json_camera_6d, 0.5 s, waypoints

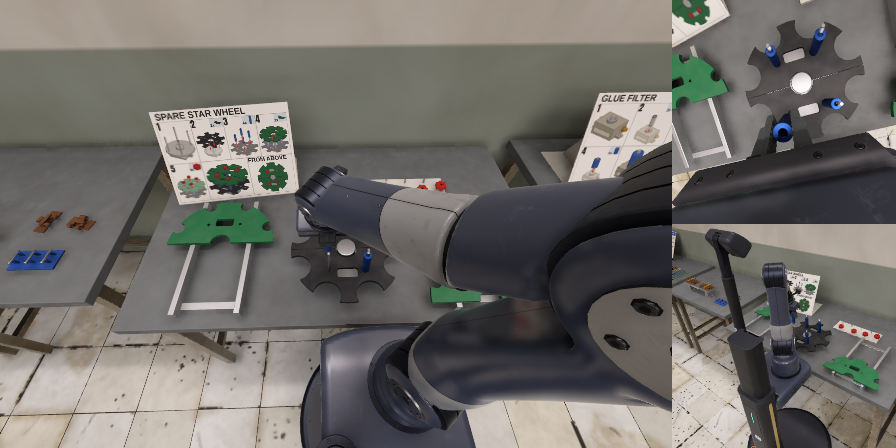R -18 22 604, -1 27 96, 100 -2 2, 21. Base. Head -3 54. Camera 734, 0 -58 -81
{"arm": {"position": [-0.018, 0.022, 0.604], "rotation": [-0.028, -0.961, 0.274, 1.000, -0.024, 0.018], "gripper": 0.021}, "base": [0.000, 0.000, 0.000], "head": [-0.052, 0.951]}

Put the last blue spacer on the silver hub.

{"arm": {"position": [-0.018, 0.061, 0.657], "rotation": [-0.029, -0.961, 0.274, 1.000, -0.024, 0.019], "gripper": 0.000}, "base": [0.000, 0.000, 0.000], "head": [-0.052, 0.951]}
